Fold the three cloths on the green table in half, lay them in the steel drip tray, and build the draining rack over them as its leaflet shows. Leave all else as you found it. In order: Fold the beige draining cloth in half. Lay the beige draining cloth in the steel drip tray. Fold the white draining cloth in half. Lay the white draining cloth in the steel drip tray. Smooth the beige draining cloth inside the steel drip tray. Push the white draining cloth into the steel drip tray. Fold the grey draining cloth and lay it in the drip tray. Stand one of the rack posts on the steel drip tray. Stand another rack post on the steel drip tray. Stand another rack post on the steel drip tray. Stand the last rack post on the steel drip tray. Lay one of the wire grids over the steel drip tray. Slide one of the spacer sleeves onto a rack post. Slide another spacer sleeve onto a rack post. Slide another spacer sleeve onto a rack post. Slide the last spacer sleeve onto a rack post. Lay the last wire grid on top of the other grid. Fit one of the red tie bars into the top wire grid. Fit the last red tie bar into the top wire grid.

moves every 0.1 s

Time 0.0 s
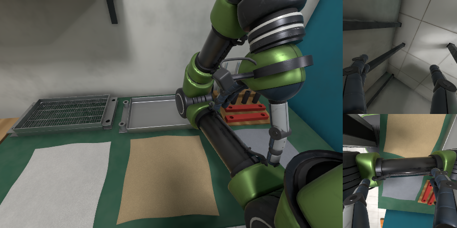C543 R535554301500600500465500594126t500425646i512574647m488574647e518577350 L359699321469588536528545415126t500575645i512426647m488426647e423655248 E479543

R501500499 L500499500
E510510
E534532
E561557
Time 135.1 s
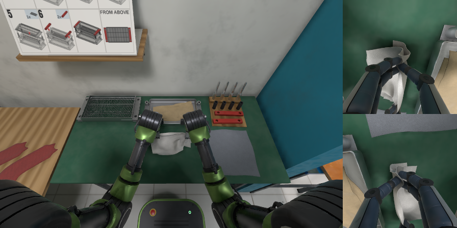C555 R521682345500600493500493400000t500494646i512505648m488505647e550657255 L479682345500600494500506600000t500504646i512494647m488495648e448657256 E500555

R500511511499500500500 L500512511499500500500
R500511510 L500511511
R500510510499500500500 L500510510499500500500
R500509509 L500509509
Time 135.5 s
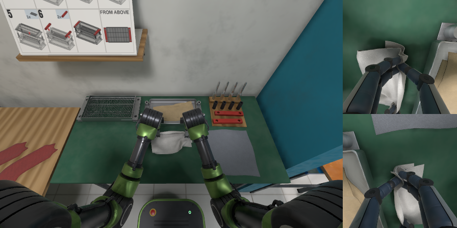C555 R521686348500600492500492400000t500494646i512505648m488505647e549657258 L479686348500600492500508600000t500504646i512494647m488495648e449657259 E500555

R500508509 L500508508
R500507507 L500507507
R500505505 L500504505
Rt500525485
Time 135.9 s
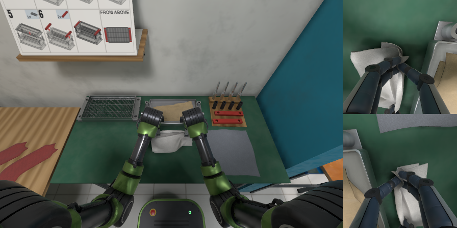C555 R528689354500600492500492400000t500495646i512505648m488505647e555658264 L486689354500600492501508600000t500504646i512494647m488495648e456658264 E500555

hold
hold
R500500503 L500500502t500475485
R500499505t500518489i500485492m500485492 L500499504t500482489i500514492m500516491
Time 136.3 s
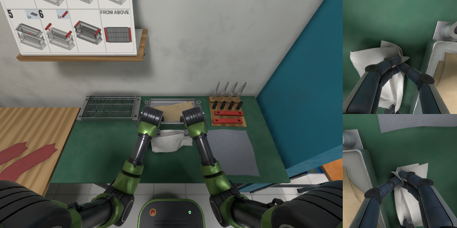C555 R528689355500600492500492400000t500495646i512505648m488505647e555658264 L486689355500600492501508600000t500504646i512494647m488495648e457657265 E500555

R500497507501501500500t500501496i500500497m500500497 L499496505t500499496i500500497m500499497
R500494506502501500500t500487499i500511499m500511499 L499494504501500499500t500513499i500488499m500485499
R500491504t500484500i500516499m500516500 L499491503502500499500t500515500i500485500m500484499
R500489502502500500500t500482501i500517500m500517500 L500489502t500519501i500484501m500484500
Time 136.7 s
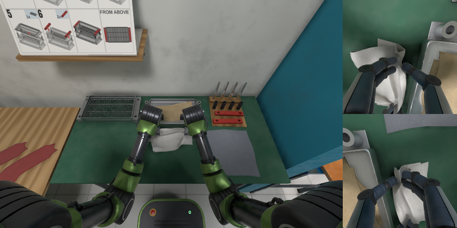C555 R521686353500600493499493400016t500483645i512516646m488516646e548656262 L478686353500600493500507600015t500515645i512483646m488483647e450656262 E500555

R500488501502500500500t500491501i500509501m500509501 L500488502502500500500t500511501i500492501m500493500
R500488501503500500500t500497500 L500488502502500500500t500505500i500498500m500498500
R500488501 L500488501502500500500
R500488500502500500500t500501500i500499500m500499500 L500488500502500500500t500499500
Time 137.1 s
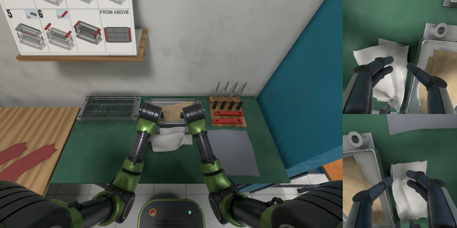C555 R521682354500600496499496400028t500477645i512522647m488522647e548656263 L478682354500600495500505600027t500523645i512478647m488478646e450656263 E500555

R500489498502500500500 L500488498502500500500
R500489496502500500500 L500489496502500500500
R500490495502500500500 L500490494502500500500
R500490494 L500490493502500500500
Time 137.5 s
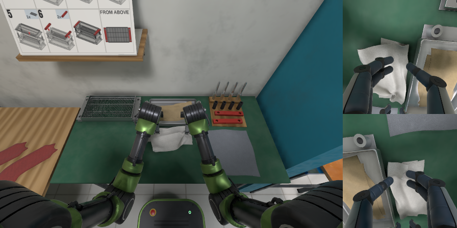C555 R521679353500600498499498400027t500477645i512521647m488521647e548656262 L478679353500600498500502600026t500522645i512478646m488478646e450656262 E500555

R500491493502500500500 L500491493
R500492492 L500492493502500500500
L500495494
hold
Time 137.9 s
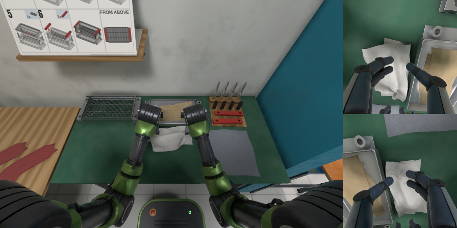C555 R521676351500600500499500400027t500478645i512521647m488521647e548657260 L478676351501600500500500600026t500522645i512478646m488478646e450656261 E500555

hold
R500499499
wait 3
R500499497501500500500 L501499494501500500500
R500500494502500500500 L502500489502500500500
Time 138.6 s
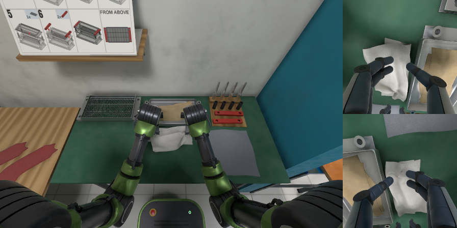C555 R521676351500600500499500400027t500478645i512521647m488521647e548657260 L478676351500600500500500600026t500522645i512478646m488478646e450657260 E500555

R500501491504500500500 L504501484503500500500
R501502489505499500500 L504502481504500500500
R501504488506499500500 L505504479505500500500
R501506488506500500500 L504506478506500501500
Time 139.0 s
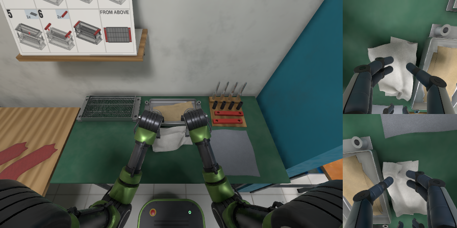C555 R521677348500600505500505400027t500478645i512521647m488521647e550658255 L480677345500600504500496600026t500522645i512478646m488478646e448658253 E500555

R501508488506500500500 L504508478507500501500
R501509488507500500500 L504509479507500500500
R501510489506500500500 L504510481506500500500
R501512490506500500500 L504512483505500500500
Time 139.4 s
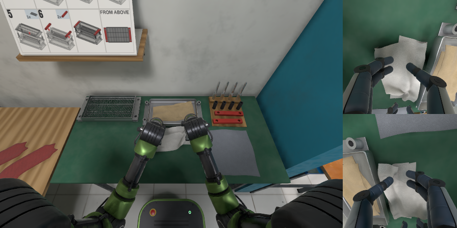C555 R521680345500599512500512401027t500478645i512521647m488521647e553658247 L481680339500599512500488599026t500522645i512478646m488478646e443658244 E500555

R501514491 L503514486504500500500
R502515492503500500500 L502515488503500500500
R502514494503500500500 L502514491
R501513496 L501513493502500500500
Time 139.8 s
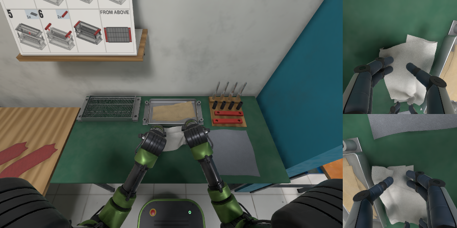C555 R529686346500599516499516401027t500478645i512521647m488521647e562659244 L489686338499599516501484599026t500522645i512478646m488478646e446659242 E500555

R500508497
R500504498 L500504497
hold
L500500499
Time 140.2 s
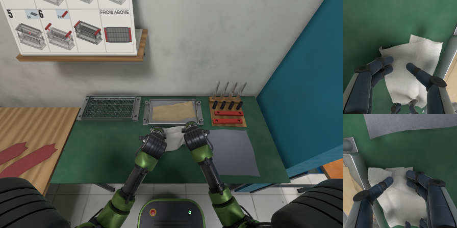C555 R529688345500599517499517402027t500478645i512521647m488521647e563659242 L489688337500599517501483599026t500522645i512478646m488478646e445659240 E500555

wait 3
R500500499
R500501500 L500501500
R500502500
R500502500 L500502500
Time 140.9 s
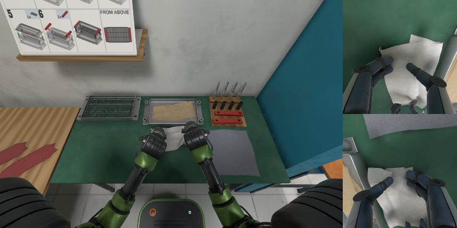C555 R529689345500599517499517401027t500478645i512521647m488521647e563659242 L489689337500599517501483599026t500522645i512478646m488478646e445659240 E500555

hold
R500502499 L500501499
L500501499
R500502499 L500502499
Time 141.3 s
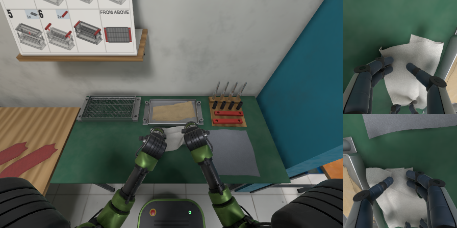C555 R529689345500599517499517401027t500478645i512521647m488521647e563659242 L489689337500599517501483599026t500522645i512479646m488478646e445659240 E500555

R500502500
hold
R500501500
L500500500
L500500500
hold
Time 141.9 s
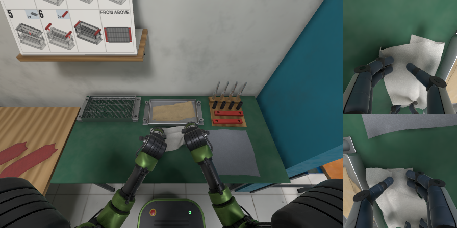C555 R529690346500599517499517401027t500478645i512521647m488522647e563659243 L489690338500599517501483599026t500522645i512479646m488478646e445659240 E500555

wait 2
L500500499
hold
L500501499
Rm500499500 L500502500
R500501498 L500502499
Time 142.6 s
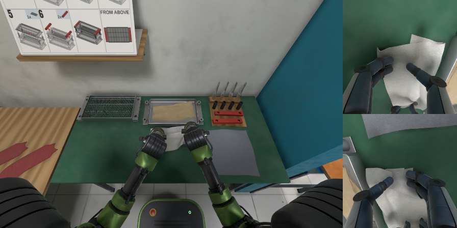C555 R529690346500599517499517401027t500478645i512521647m488522647e563659243 L489690338500599517501483599026t500522645i512479646m488478646e445659240 E500555

R500501494 L499502496
R501501491 L499502493
R501502488 L499502490
R501502486i500503500 L498502488i500498501
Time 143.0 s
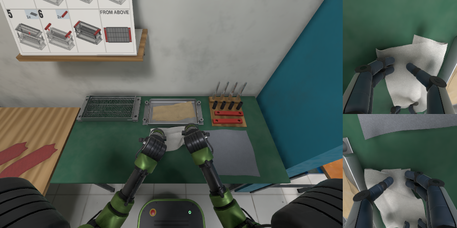C555 R522689340500598517500517402024t500478645i512518646m488518646e558658237 L482689332500599517500483599023t500522645i512482646m488482645e438657235 E500555

R500502484m500503501 L498502487
R500503484i500505501 L498502486i500496502m500496502
R500503483m500505501 L498502486i500494502m500495502
R501503483i500506502m500506502 L498503486m500494502
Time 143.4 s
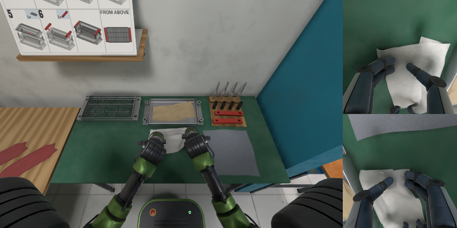C555 R529690338500598518499518402023t500478645i512518645m488517645e566658236 L489691332500598517501483598022t500522645i512483646m488483645e442658236 E500555

R501504482m500508502 L497503486500500500500i500492502
R501504481i500508503 L497504485m500492502
R501504480m500510503 L497504484i500491503m500491503
R501504480i500510503m500511503 L497504483i500490503m500490503
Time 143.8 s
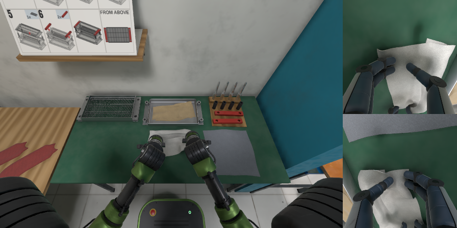C555 R529690333500598518499518402022t500478645i512516645m488516645e569657232 L488691328500598518500482598022t500522645i512483645m488483645e439657233 E500555

R501505479i500511503m500512503 L497504483i500488503m500489503
R501505479i500513504m500513504 L497504483m500488503
R502505478i500514504m500514504 L497504483i500486504m500487504
R502505478i500515504m500515504 L497505482i500486504m500486504
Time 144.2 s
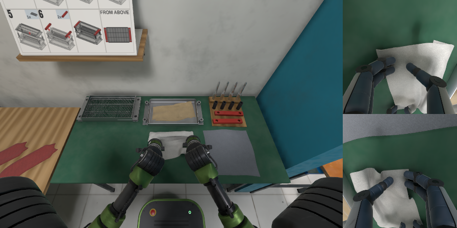C555 R529690328500598518499518402022t500478645i512517645m488516645e572656228 L487691324500598518500482598022t500522645i512483645m488483645e436656230 E500555

R502506478i500516504m500516504 L497505482i500485504m500486504
R502506478m500517504 L497505482i500485504m500485504
R501506478i500517504m500518504 L497505482i500484504m500484504
R502506478i500518505m500519505 L496505481499500500500i500483504m500484504
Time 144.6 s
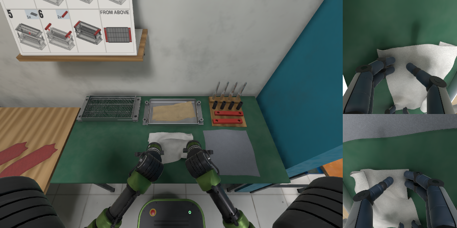C555 R530690322500598518499518402022t500478645i512517645m488517645e576655224 L487690319500598518501482598023t500522645i512482646m488482646e433655227 E500555

R502506478i500519505m500520505 L496505481m500483504
R502506478i500520505m500520505 L496505482i500482503m500482503
R502506478i500520504m500521504 L497505482m500482503
R502507478i500521504m500521504 L497505483i500482503
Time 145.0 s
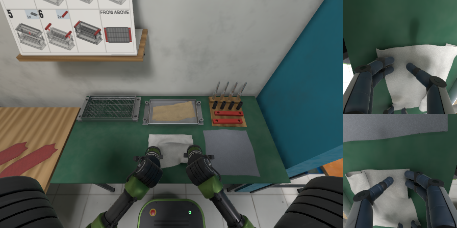C555 R530690316500598518499518402024t500478645i512518646m488519646e581653221 L486690314501598518500482598025t500522645i512480646m488480646e429654225 E500555

R502507478i500521504m500521504 L497505483i500482503m500483503
R502506479i500522504m500522504 L497505483m500483503
R502506479 L497505483
R502506480i500522504m500522504 L497505484i500484503
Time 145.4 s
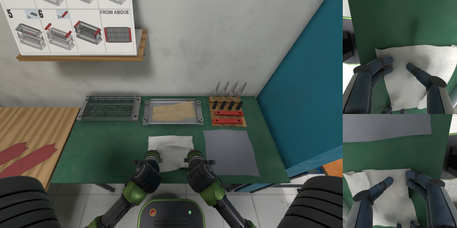C555 R530690311500598518499518402025t500478645i512520646m488520647e586651219 L486690310501598518501482598027t500522645i512478646m488478646e425652223 E500555

R502506481 L497505485
R502506481i500521503 L497505485m500485503
R502506482m500521503 L497505485
R502506485 L497505487
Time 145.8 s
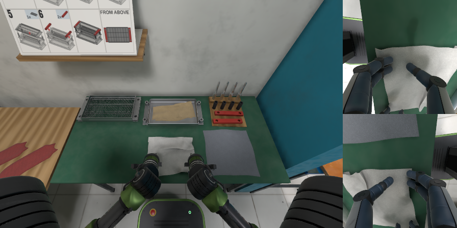C555 R530690306500598518499518402028t500478645i512523647m488522647e590649218 L485690306501598518500482598027t500522645i512477646m488477647e422651222 E500555

R501507489 Li500485503
R501507492 Lm500486503
Rm500518502 Li500486503m500487503
Ri500517502
Ri500517502 Li500487503
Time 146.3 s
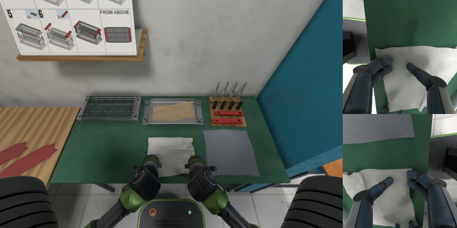C555 R530690305500598518499518402028t500478645i512523647m488523647e592648218 L485690306501598518500482598028t500522645i512477647m488477647e420651222 E500555

R501506496i500517503m500517503 L498504496m500488503
R501502496i500516503 L498501496
R501498496m500516503 L498497496i500488503
R501494496i500514503 L499493497i500489503
R501492497i500510502m500511502 L499490497i500492502m500492502
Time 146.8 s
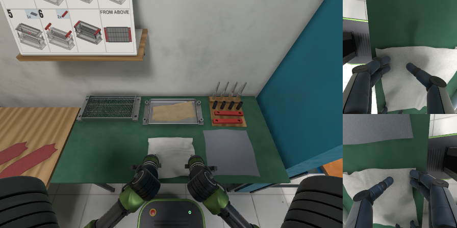C555 R531689304500599517499517401037t500478645i512532649m488532649e592648218 L485689305500599517500483599035t500522645i512470649m488470649e420650222 E500555

R500493498i500504501m500505501 L500491499i500498501m500498501
R500495500i500492498m500492498 Li500508498m500509498
Ri500487497m500486497 Li500511497m500511497
Ri500487497m500486497 Li500510497m500510497
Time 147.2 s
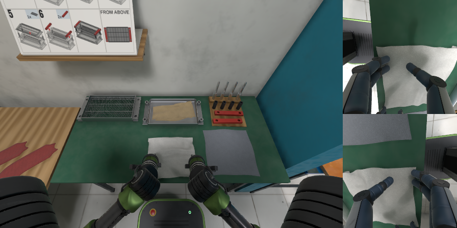C555 R531687304500599517499517401035t500478645i512530648m488530648e592649218 L485686305500599517501483599032t500522645i512473648m488473648e420651223 E500555

Li500506498
Ri500496499
Rm500498500
hold
R499501500i500499500 L500501500
hold
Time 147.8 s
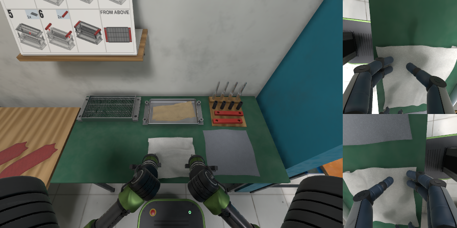C555 R531687304500598517499517402027t500478645i512522646m488522647e592649218 L485687305500599517501483599027t500522645i512478647m488478647e421651223 E500555

hold
R500500500
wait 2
R499497504t500498500i500502500m500502500 L500498504t500508500i500493500m500493500
R498494509499500500500 L500496508498500500500t500512500i500489500m500489500
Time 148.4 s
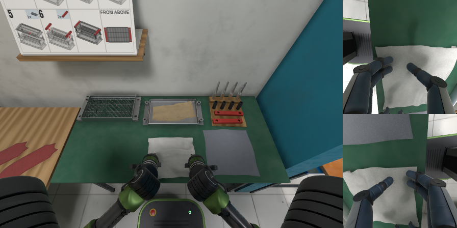C555 R530686305500598517499517402028t500477645i512522647m488522647e592649219 L485686306500599517501483599032t500525645i512476647m488476647e421651223 E500555

R496492515497500500500 L501493513497500500500
R496491518496500500500 L501492517496500500500
R495491522495500500500 L501493520495500500500i500497500
R494492524494500500500 L500494522495500500500
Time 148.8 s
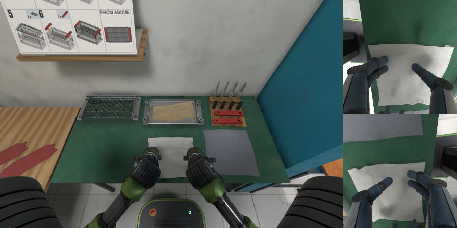C555 R529684311500599512499512401030t500476645i512523647m488523647e583652222 L485684311500599512500488599049t500534645i512468647m488467647e428654225 E500555

R494494525494500500500 L500495522494500500500
R494495526494500500500 L500497523494500500500
R494497526494500500500 L501499523494500500500
R495499525495500500500 L501500522495500500500
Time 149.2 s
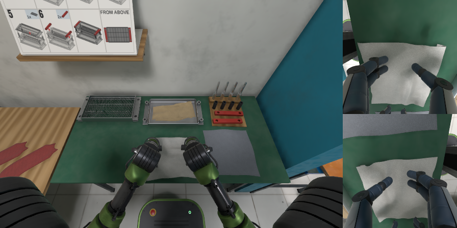C555 R527682320500600505499505400030t500476645i512523647m488523647e573657231 L485683319500600505500495600050t500534645i512467647m488467647e438657231 E500555

R496502523495500500500 L500502520495500500500
R497504521496500500500 L500504518496500500500
R498506518 L500506515497500500500
R499505515498500500500 L500505512498500500500
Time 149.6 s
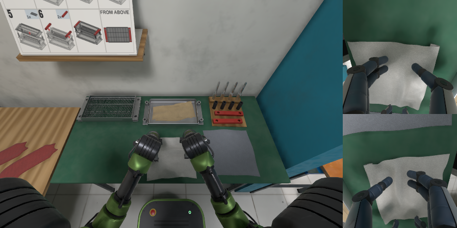C555 R526684327500600500499500400030t500476645i512523647m488523647e566658238 L485685325500600500500500600050t500534645i512467647m488467647e444658237 E500555

R500504509 L500503507
L500501503
hold
hold
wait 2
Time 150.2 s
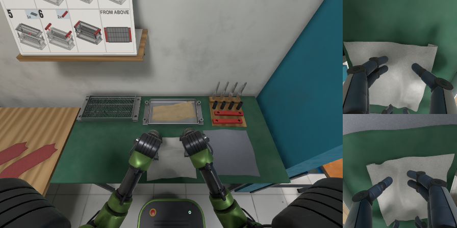C555 R526685329500600500499500400030t500476645i512523647m488523647e565659240 L485686326500600499500501600050t500534645i512467647m488467647e445659239 E500555

hold
R500499498
hold
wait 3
R500501499t500491500i500509500m500508500 L500501498
